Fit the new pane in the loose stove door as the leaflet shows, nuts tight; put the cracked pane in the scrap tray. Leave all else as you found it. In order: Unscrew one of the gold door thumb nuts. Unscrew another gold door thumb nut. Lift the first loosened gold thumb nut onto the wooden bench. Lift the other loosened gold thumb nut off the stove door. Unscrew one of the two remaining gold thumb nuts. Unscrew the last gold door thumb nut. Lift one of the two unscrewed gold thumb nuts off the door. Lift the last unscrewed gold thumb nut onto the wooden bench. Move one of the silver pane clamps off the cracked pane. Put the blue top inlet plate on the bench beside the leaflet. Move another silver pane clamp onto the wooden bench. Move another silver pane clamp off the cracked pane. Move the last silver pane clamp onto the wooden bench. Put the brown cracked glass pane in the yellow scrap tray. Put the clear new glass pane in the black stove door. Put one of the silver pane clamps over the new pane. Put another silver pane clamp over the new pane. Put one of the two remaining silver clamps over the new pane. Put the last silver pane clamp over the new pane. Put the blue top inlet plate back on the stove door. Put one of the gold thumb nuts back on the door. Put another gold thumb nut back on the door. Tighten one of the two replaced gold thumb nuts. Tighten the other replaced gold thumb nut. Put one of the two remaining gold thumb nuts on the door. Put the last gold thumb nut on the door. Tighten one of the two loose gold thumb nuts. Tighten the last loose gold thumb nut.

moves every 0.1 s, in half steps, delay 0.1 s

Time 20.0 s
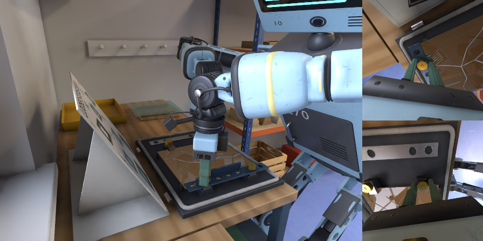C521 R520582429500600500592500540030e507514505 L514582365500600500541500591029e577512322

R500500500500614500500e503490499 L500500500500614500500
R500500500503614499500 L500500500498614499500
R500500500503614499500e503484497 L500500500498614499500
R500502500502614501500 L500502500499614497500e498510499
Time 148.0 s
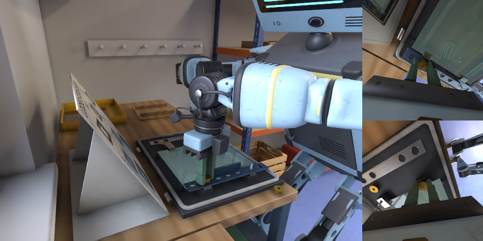C521 R520582429500600499599500488022e504540504 L514582365500600500589500545022e578523321

R501504498501618498500e500498500 L503504499499618497500e500504500
R501504498501618498500 L501504498499618497500
R501504498501618498500 L501504498497616497500
R501504498501618498500 L501504498498616499500e497504501
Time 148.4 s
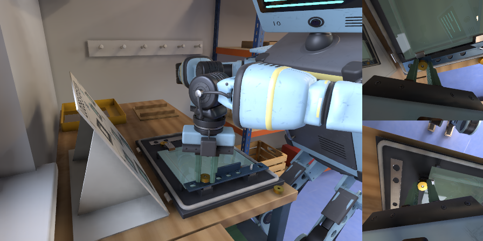C521 R520582429500600499563500422022e504540504 L514583365500600500596500471022e578525321

R501504498501616498500 L501504498499618497500
R499504497501616498500 L501504498499618497500
R498504499501618498500e499496497 L501504498499616497500e501504503
R498502499501618498500 L501502498499616497500
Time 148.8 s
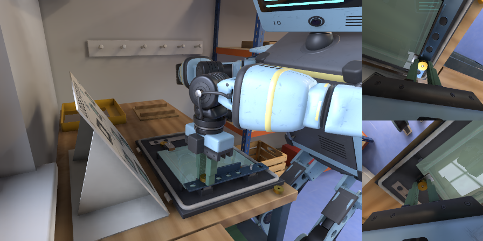C521 R520582429500600499471499404022e504540504 L514583365500600500529500404022e578525321

R500504500501618498500 L501502498499616497500
R500504500501610498500 L500502500498610499500e500500500
R500502500501570498500 L500502500498570499500
R500502500501526498500
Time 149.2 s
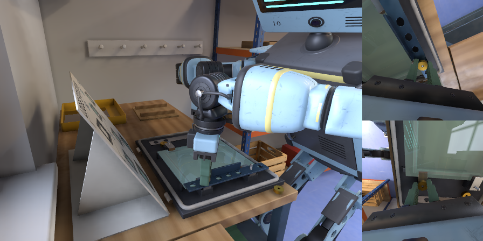C521 R520582429500600499420499440022e504540505 L514583365500600501466500406022e578526321

hold
L500502500498500499500
hold
R500504500501500498510 L500504500498500499510
R500504500501500498507 L500504500498500499507
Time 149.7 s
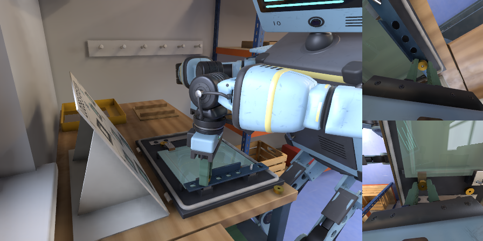C521 R520582429500600499419499441025e504540505 L514583365500600500466500406022e578526321

hold
hold
R500498500500492500500 L500498500500490500500
R500498500500454500500 L500498500500452500500
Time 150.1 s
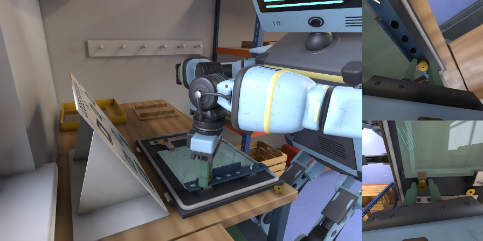C521 R520582429500600499420500440029e504541505 L514583365500600500466500406029e578526321

R500500500500410500500 L500500500499410502500
R500500500500390500500 L500500500499390502500e503494499
R500500500497386501500e500494500 L501500498502386501500
R500500500497386501500 L500498500502386501500
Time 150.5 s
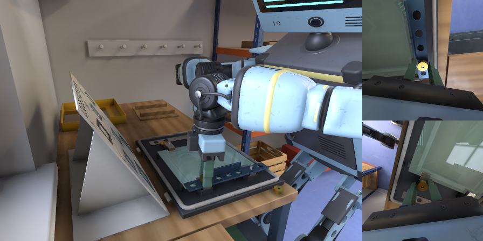C521 R520582429500600500473500404029e504540504 L514583365500600499531499405029e578525321

R500500500500386500500 L498498499499386502500
R500500500500386500500 L500500500499386502500e499490502
R500500500498386499500 L500500500501386503500
R500500500498386499500 L500500500501386503500
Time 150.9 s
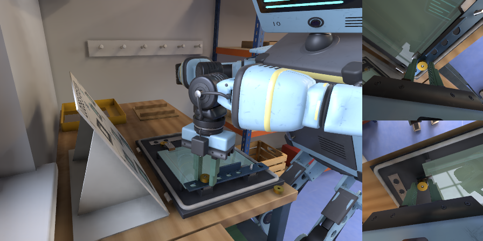C521 R520582429500600500555500416029e504541504 L514583365500600500592500461029e578524321

R500500500500386500500e500496500 L500502500500386500500e498494499
R500500500499386502500 L500500500500386500500
R500500500497386501500 L500498500502386501500e499490502
R500500500498386499500 L500500500501386503500
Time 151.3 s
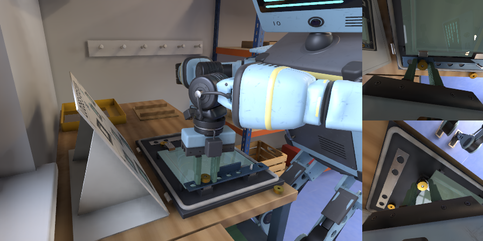C521 R520582429500600500599500486029e504540504 L514583365500600499590500544029e578523321

R500498500500386500500 L500500500499384502500
R500500500500386500500e500494500 L500500500500384500500e499490502
R500500500500384500500 L500500500502386501500
R500500500498386499500 L500498500501386503500
